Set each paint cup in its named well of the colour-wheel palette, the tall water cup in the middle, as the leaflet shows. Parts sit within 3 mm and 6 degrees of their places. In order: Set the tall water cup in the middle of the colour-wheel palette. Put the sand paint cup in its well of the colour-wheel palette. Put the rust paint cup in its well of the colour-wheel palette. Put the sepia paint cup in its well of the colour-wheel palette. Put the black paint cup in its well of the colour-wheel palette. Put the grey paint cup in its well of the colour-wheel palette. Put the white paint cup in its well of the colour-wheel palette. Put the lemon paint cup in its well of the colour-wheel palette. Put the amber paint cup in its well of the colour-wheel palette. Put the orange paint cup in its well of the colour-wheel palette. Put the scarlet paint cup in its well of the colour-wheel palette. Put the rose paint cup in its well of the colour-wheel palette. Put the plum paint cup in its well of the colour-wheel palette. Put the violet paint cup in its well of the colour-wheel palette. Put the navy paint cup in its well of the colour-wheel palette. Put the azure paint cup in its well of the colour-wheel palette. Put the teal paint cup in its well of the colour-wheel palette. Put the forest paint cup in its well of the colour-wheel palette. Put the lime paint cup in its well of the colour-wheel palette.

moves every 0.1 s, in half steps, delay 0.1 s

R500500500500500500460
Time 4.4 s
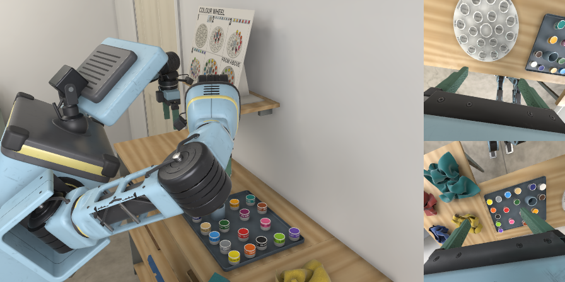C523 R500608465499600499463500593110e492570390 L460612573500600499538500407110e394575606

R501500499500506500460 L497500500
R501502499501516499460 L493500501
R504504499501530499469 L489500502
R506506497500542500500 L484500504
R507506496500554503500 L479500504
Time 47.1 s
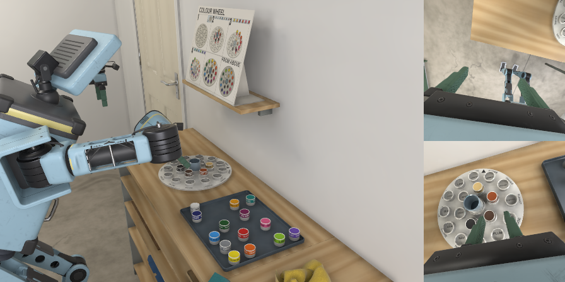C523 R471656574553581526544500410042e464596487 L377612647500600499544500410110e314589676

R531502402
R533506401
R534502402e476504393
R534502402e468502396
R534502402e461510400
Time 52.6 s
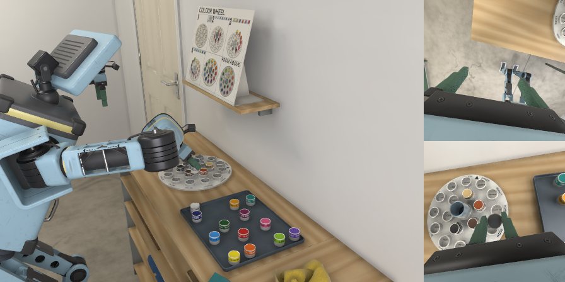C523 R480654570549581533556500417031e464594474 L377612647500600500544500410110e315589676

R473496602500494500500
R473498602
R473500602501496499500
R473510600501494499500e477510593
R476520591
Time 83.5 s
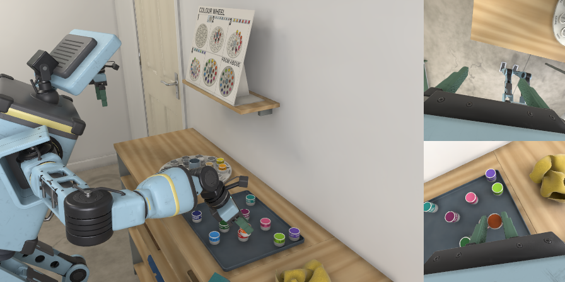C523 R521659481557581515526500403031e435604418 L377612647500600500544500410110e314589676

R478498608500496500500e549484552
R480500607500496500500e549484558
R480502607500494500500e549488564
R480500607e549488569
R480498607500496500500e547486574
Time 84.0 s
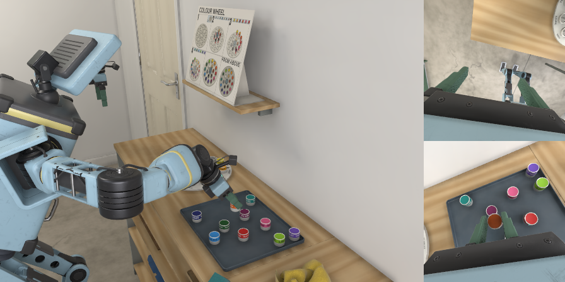C523 R515658511556581517530500405031e449600433 L377612647500600500544500410110e314589676

R480498610500494500500
R480500610
R480500607501496499500
R480498607501496499500e527492587
R480500607500496500500e523492594
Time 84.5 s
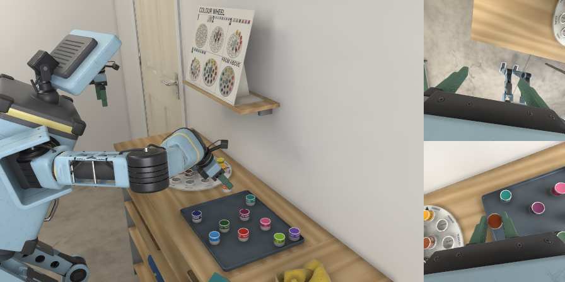C523 R509658541555581520533500406031e460598456 L377612647500600500544500410110e314589676

R480500607500496500500e517496597
R478504608500494500500e511502599
R478506605e504504595
R482514591500496500500
R487524568
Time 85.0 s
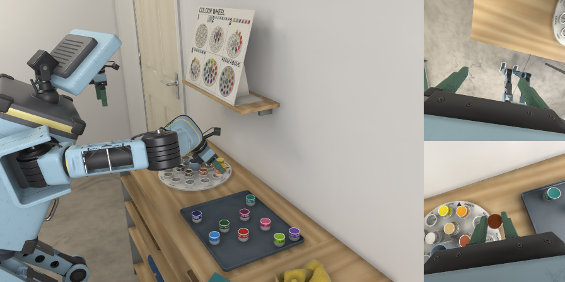C523 R503659571555581521537500407031e465597483 L377612647500600500544500410110e314589676

R493524539503498500500
hold
R499500501
hold
hold
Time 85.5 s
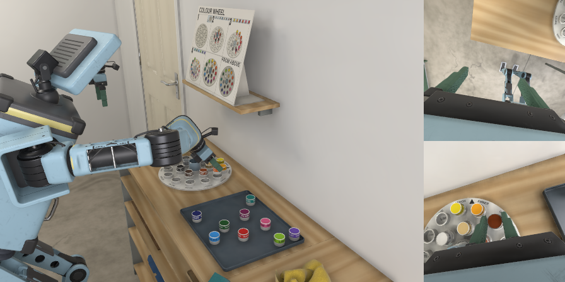C523 R501663580554581523539501408031e464601492 L377612647500600499544500410110e314589676

hold
R503512500
R503524500
R501530501
R500528500
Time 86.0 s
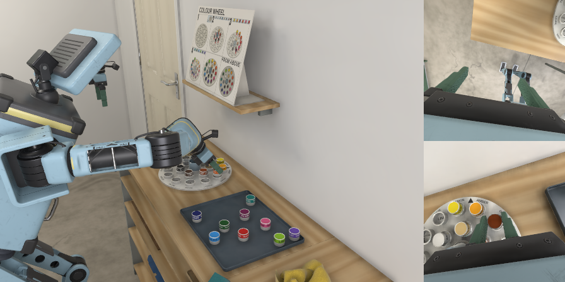C523 R501666581554581523539501408031e464602493 L377612647500600499544500410110e314589676

R501518499499500499500
hold
hold
hold
R501504499500500500511
hold
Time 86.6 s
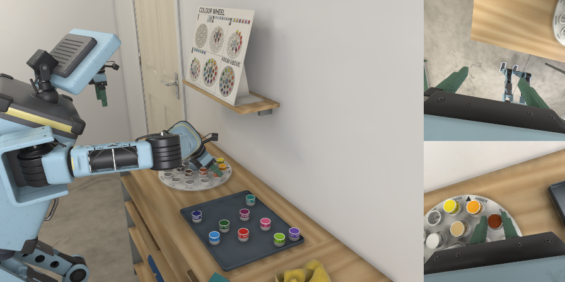C523 R501669581554581523539500408031e464604493 L377612647500600499544500410110e314589676

hold
R500502500
R500486500
R500460500
R503442480500502500500e501460477
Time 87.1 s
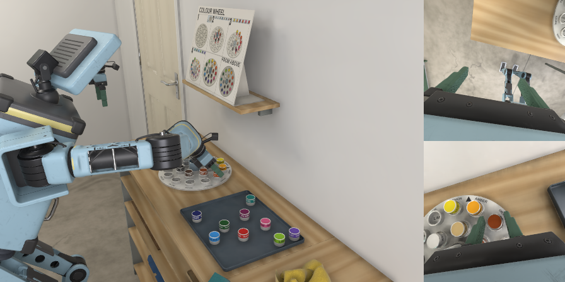C523 R501667581554581523539500408042e464604493 L377612647500600499544500410110e314589676

R510444447
R515460417499502501500
R518480403
R521494397500504500500
R520500396e487496405
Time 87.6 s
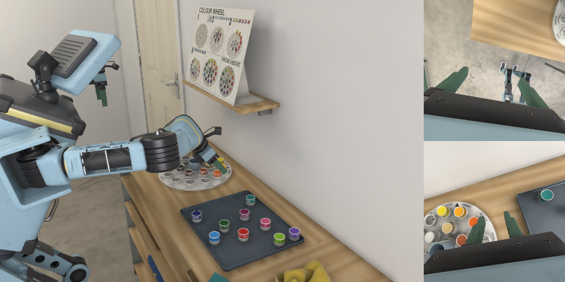C523 R505657562554581522537500407042e464597477 L377612647500600499544500410110e314589676

R520502396500502500500
R520504396500502500500
R520504396500504500500
R520504396e469504417
R520502399499502501500
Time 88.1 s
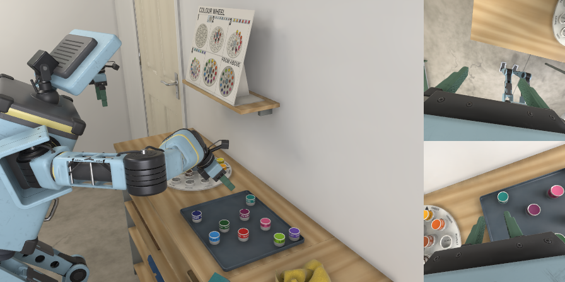C523 R511657533555581520534500406042e459598451 L377612647500600499544500410110e314589676

R520502399499502501500
R519504397500504500500
R520504396
R520506396500502500500
R521512397500504500500e455510446
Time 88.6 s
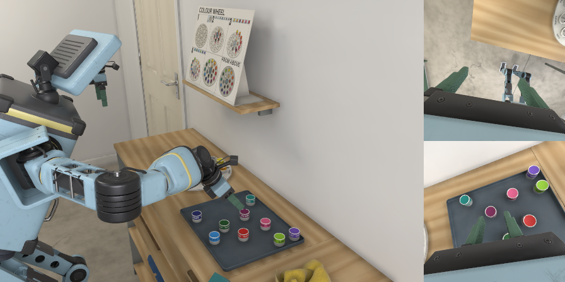C523 R517658504556581519532500405042e447601430 L377612647500600499544500410110e314589676

R518520411e462508459
R512526437
R505526462
R503512486
hold
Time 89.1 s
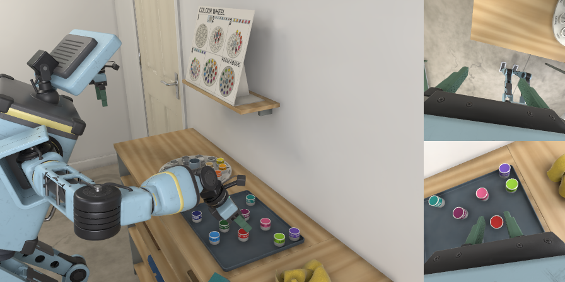C523 R520663486556581518531500405042e438604420 L377612647500600499544500410110e314589676

hold
hold
hold
R500516500
R499530501
R499532501
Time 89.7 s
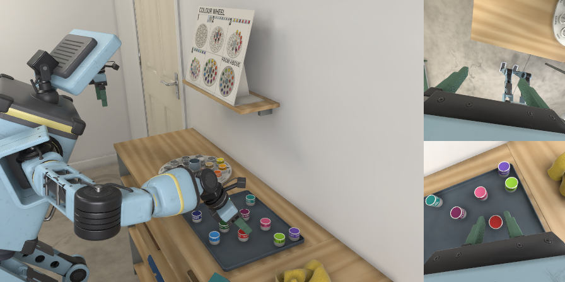C523 R520666486556581518531500405042e438604420 L377612647500600499544500410110e314589676

R499524499
R499512499
R500504500
hold
R500500500499500501460
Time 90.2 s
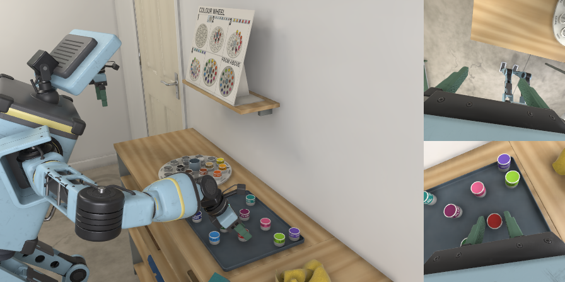C523 R520670486556581518531500405042e438605421 L377612647500600499544500410110e314589676

R500500500499500501460
R500500500500500500467
R500500500
R499496501
R497472506
R494450517
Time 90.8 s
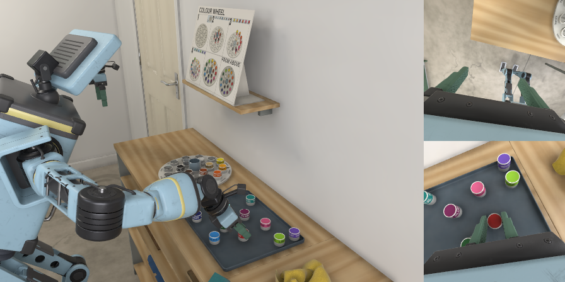C523 R520670486556581518531500405031e439605421 L377612647500600499544500410110e314589676

R484448548
R474458580500498500500e530480529
R467474599500496500500e540478542
R466488604e545482551
R463498604500498500500e545484559
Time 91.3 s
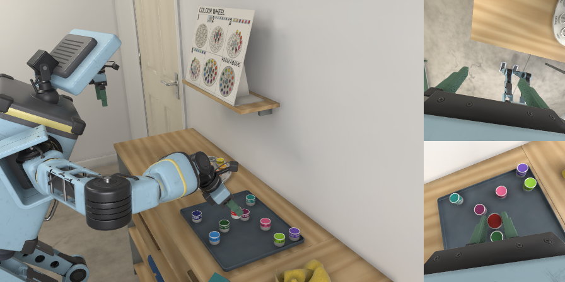C523 R515658502556581519532500405031e444601426 L377612647500600499544500410110e314589676

R464500602500496500500
R466500604500496500500
R463500604500496500500
R463500604e539490582
R464500602500496500500e534486589
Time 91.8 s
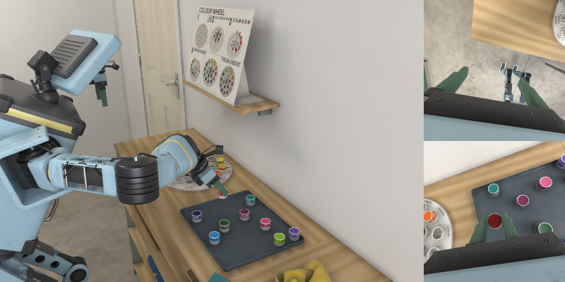C523 R504658531555581520535500406031e456599445 L377612647500600500544500410110e314589676

R464498602e530488593
R464500602501498501500e523496591
R463504604501496499500e518500598
R466510598501496499500
R474524577
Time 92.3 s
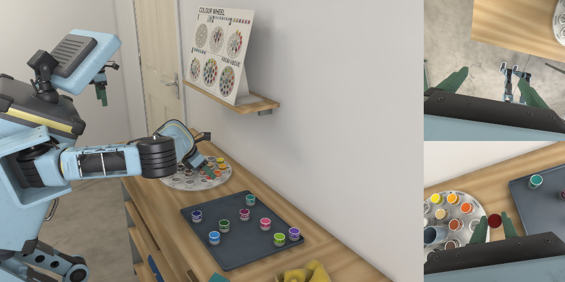C523 R494658559555581522537500407031e464596471 L377612647500600500544500410110e314589676

R483524552500498500500
R491518525
hold
R500500500
hold
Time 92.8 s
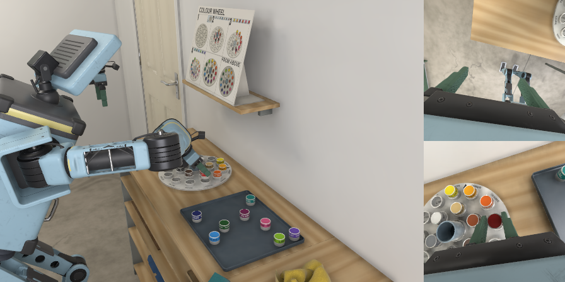C523 R490663571554581523539500408031e465600484 L377612647500600500544500410110e314589676

R500502500
R501510499
R501522499
R501528499
R500528500
R500516500
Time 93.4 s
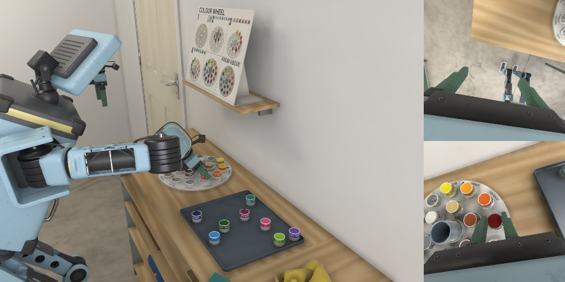C523 R490667571554581523539500408031e465602484 L377612647500600499544500410110e314589676

hold
hold
R501504499500500500511
hold
hold
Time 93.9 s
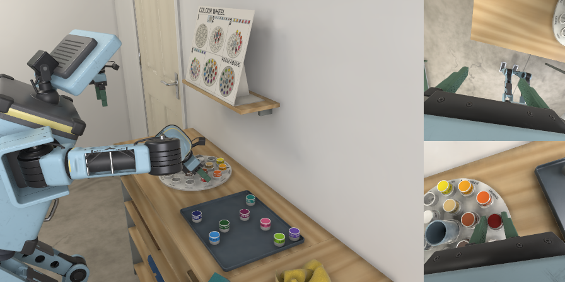C523 R490669571554581523539500408038e465603484 L377612647500600499544500410110e314589676

hold
R501486501e500488500
R500460500e499474499
R512444481500502500500e498468477
R534448449e496470446
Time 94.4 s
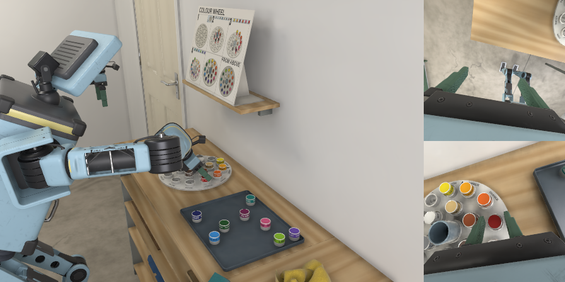C523 R490665571554581523539500408042e465601484 L377612647500600499544500410110e315589676

R549466424500502500500e494482426
R558480413500504500500e490492416
R559498408e487500419
R559500411500502500500
R558502410500504500500
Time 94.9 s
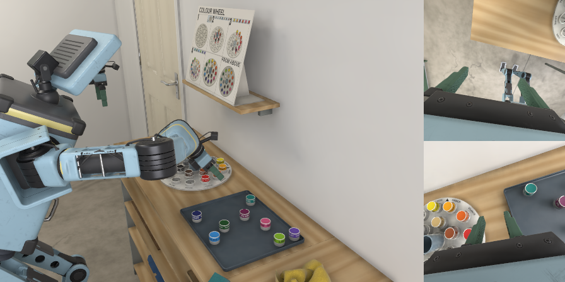C523 R503657551555581521536500407042e463596464 L377612647500600499544500410110e314589676

R559502408
R559502411500502500500
R558502410500504500500e479502448
R556502411
R558500410500504500500
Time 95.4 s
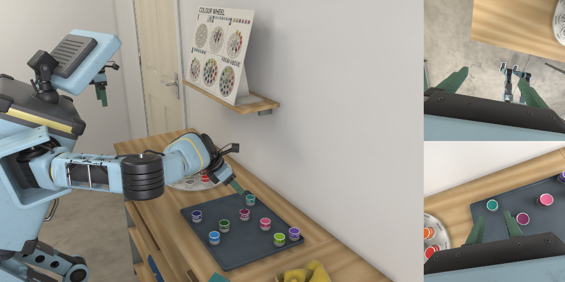C523 R519658527555581520534500406042e457599446 L377612647500600499544500410110e314589676

R559506408
R561510410500502500500
R550520422500502500500e489506480
R536528444499502499500
R521524469499502499500
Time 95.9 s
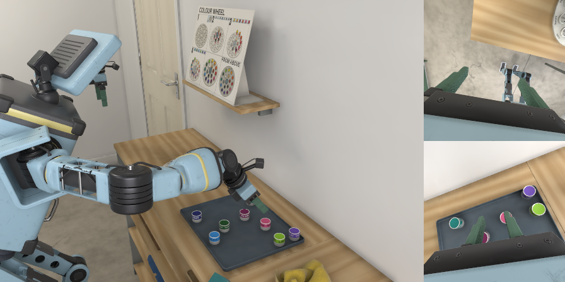C523 R535660503555581519531501405042e452601437 L377612647500600500544500410110e315589676

R509510489
hold
hold
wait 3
R499500501
hold
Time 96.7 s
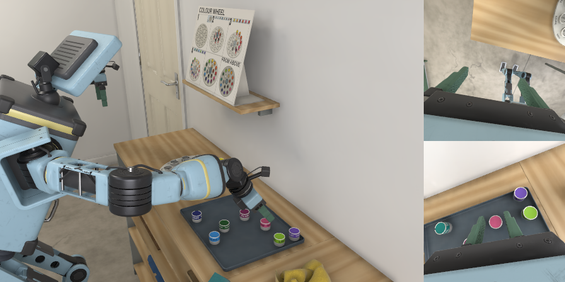C523 R538663499556581518531500405042e452602437 L377612647500600499544500410110e315590676

hold
hold
R500518500
R500532500
R500532500
R500524500
